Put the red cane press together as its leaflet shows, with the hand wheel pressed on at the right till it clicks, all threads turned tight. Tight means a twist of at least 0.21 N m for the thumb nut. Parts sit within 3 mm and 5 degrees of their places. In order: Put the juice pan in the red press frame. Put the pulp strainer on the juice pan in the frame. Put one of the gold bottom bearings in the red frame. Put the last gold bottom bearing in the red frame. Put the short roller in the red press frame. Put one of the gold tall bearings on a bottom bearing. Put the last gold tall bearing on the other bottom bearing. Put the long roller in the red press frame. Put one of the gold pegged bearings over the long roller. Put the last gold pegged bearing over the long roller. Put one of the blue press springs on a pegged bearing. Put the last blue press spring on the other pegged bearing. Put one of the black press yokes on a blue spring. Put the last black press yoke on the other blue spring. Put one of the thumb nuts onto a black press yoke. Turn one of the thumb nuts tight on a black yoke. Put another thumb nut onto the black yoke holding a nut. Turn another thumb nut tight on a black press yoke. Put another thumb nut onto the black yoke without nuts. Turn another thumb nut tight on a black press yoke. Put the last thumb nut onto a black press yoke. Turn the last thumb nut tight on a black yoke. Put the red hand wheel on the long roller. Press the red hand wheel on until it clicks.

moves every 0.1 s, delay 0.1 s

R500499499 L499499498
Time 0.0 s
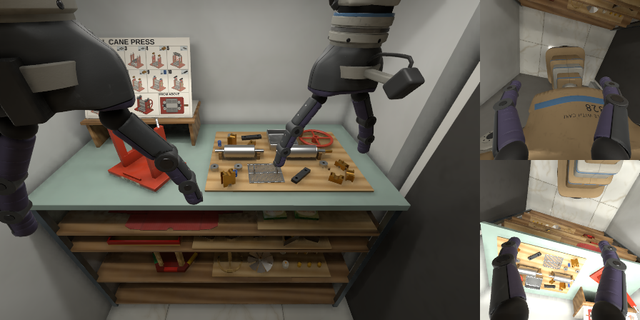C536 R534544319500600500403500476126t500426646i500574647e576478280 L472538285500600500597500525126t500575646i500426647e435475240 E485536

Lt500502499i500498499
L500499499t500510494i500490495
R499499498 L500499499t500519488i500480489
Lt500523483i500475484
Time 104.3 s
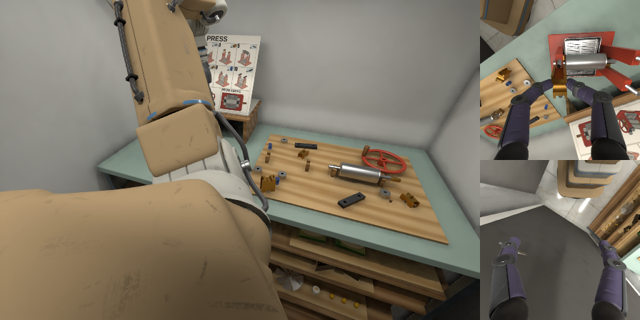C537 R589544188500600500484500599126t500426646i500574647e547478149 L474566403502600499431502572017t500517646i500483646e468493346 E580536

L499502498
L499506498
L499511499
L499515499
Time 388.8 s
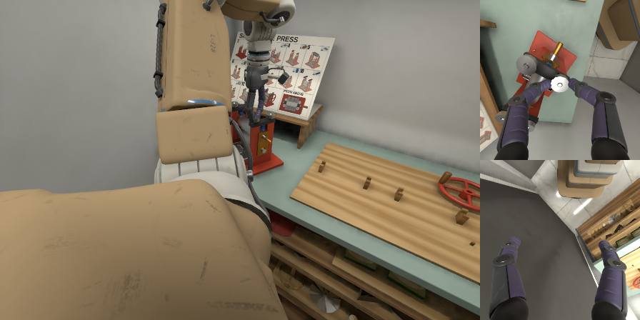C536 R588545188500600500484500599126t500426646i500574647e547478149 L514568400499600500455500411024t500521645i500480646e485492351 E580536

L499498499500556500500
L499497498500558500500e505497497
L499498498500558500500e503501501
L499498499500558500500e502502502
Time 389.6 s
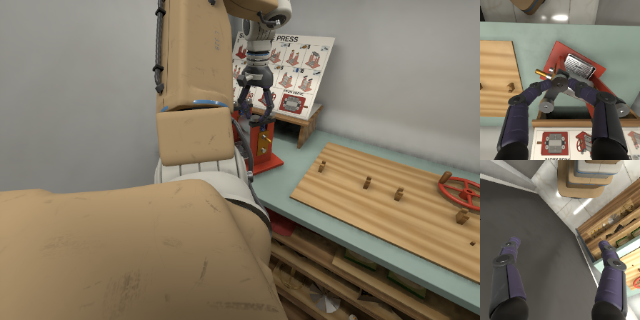C536 R588544188500600500484500599126t500426646i500574647e547478149 L514568400500600500421500562024t500520645i500480646e486489348 E580536

L499498498500558500500e502501501
L499498498501557500500e502501501
L499498498501557500500e502500501
L499497499500558500500e503500501
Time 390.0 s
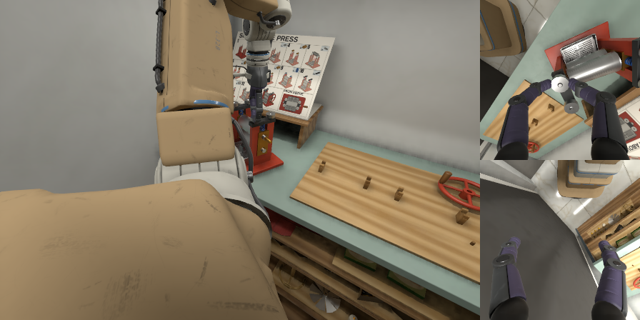C536 R588544188500600500484500599126t500426646i500574647e547478149 L514568400500600500486500599024t500521645i500480646e486489348 E580536

L499498499500557500500e503500501
L499498498500558500500e502500500
L499497498500558500500e502500500
L499498499500557500500e502501501
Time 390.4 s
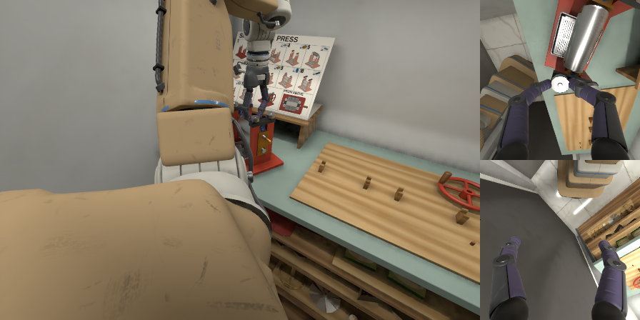C536 R588544188500600500484500599126t500426646i500574647e547478149 L514568400500600500575500566024t500521645i500480646e486489348 E580536

L499498499501558500500e501501501
L499498498501558500500e501501501
L499498498500555500500t500495499i500508498
L499498499500547500500t500501500i500501500
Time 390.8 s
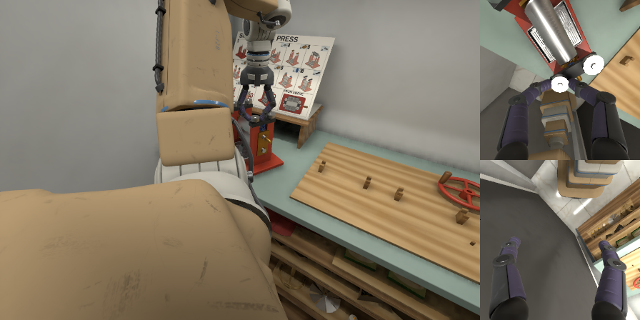C536 R588544188500600500484500599126t500426646i500574647e547478149 L514568400500600501599500486024t500521645i500480646e486489348 E580536

L499498498500522500500t500502500i500498500
L499498498500487500500t500504500i500496500
L500498499500459500500e497509510
L500498500500447500500t500502500
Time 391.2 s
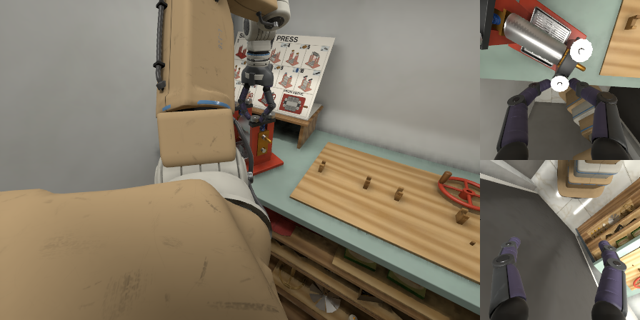C536 R588544188500600500484500599126t500426646i500574647e547478149 L513568400499600500590501457029t500523646i500478646e487488347 E580536

L499499499500443500500t500501500i500498500
L499499498500443500500t500501500
L499498498500443500500e499506504
L499498499501442500500t500501500i500499500e502501500
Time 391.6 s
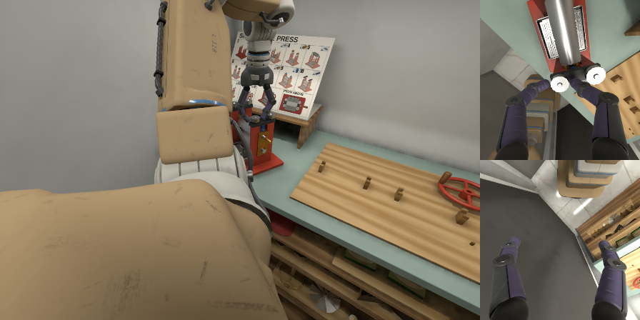C536 R588545188500600500484500599126t500426646i500574647e547478149 L514568400500600500592500538033t500525646i500475646e485493351 E580536

L499499499500441500500e503499499
L499499498500442500500e503499500
L499498499500442500500e502501501
L499498499500443500500e502501501
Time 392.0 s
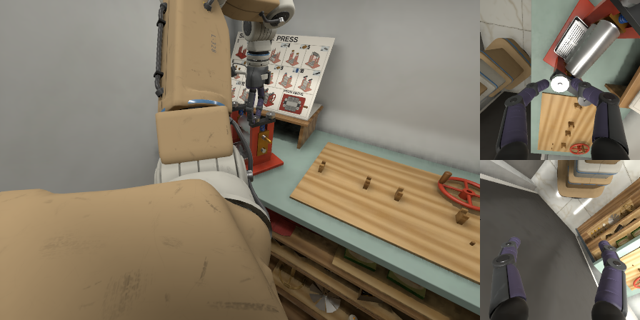C536 R588544188500600500484500599126t500426646i500574647e547478149 L514568400500600500530500595035t500526646i500474646e485492351 E580536

L499498499500443500500e502501501
L499498498500442500500e501501500
L499499498500443500500e502501500
L499499499500442500500e502500499
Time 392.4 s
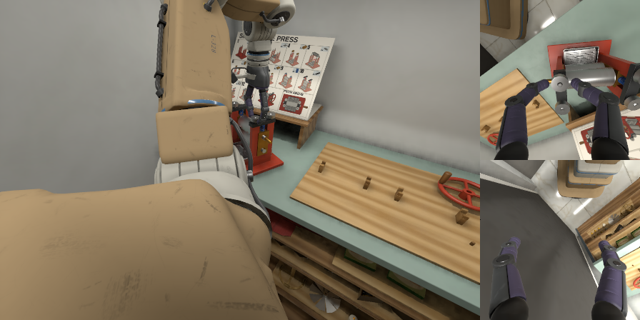C536 R588544188500600500484500599126t500426646i500574647e547478149 L514568400500600500447500585035t500526646i500474646e485493351 E580536

L499498499501442500500e501500500
L499498498501443500500e501501501
L499498498500443499500e501501501
L499498499500443499500e502501501
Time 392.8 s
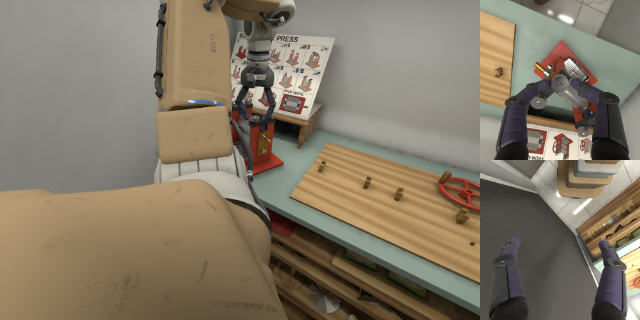C536 R588544188500600500484500599126t500426646i500574647e547478149 L514568400499600500401499514035t500526646i500474646e485492351 E580536

L499498499500442500500e502501501
L499499499500442500500e502500501
L499499499500446500500t500496500i500505500e501501501
L499498498500452500500e501501500
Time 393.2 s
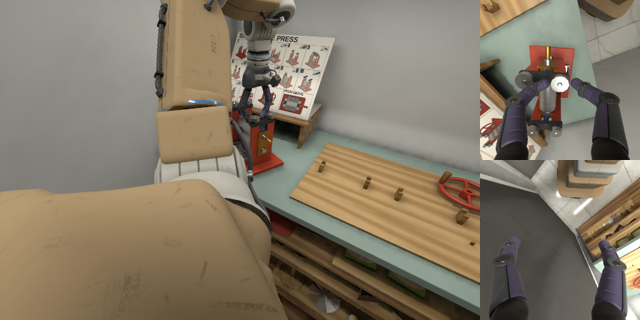C536 R588544188500600500484500599126t500426646i500574647e547478149 L514568400499600500425500434035t500526646i500474646e485493351 E580536

L499498498501467500500t500496500
L499498499501485500500t500496500i500505500
Lt500496500i500499500
Lt500499500i500503499
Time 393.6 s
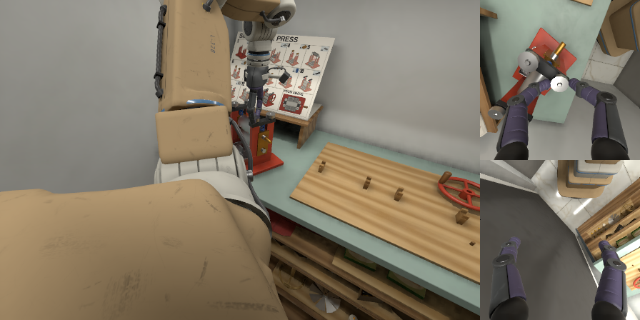C536 R588544188500600500484500599126t500426646i500574647e547478149 L513568400499600500466500406028t500522646i500478647e485493351 E580536

Lt500495498i500509497
L500499499500511499500t500491497i500516495
L500499499500529500500t500490496i500517494
L499498498500544500500t500489496
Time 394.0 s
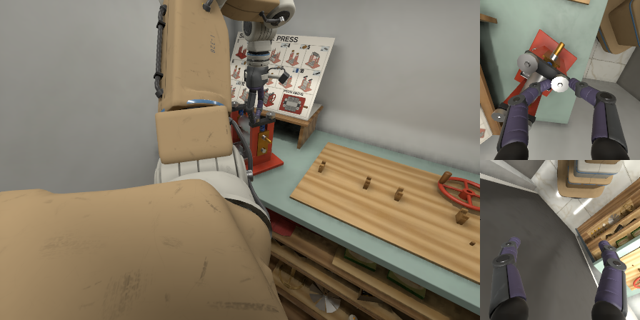C536 R588544188500600500484500599126t500426646i500574647e547478149 L514568400500600500455500411024t500521646i500480646e485493351 E580536

L499498498500553500500t500489496i500515495
L499498499500556500500
L499498499500557500500e504497497
L499498499500558500500e502501501
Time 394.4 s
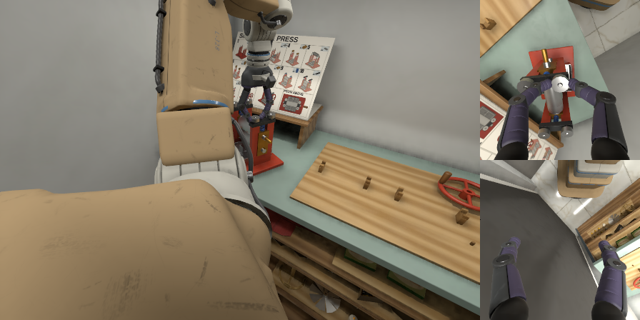C536 R588544188500600500484500599126t500426646i500574647e547478149 L514568400500600500405500470024t500521645i500480646e486490349 E580536

L499498499500558500500
L499498499500558500500e503499499
L499498498500557500500e502501501
L499498499500558500500e501501501
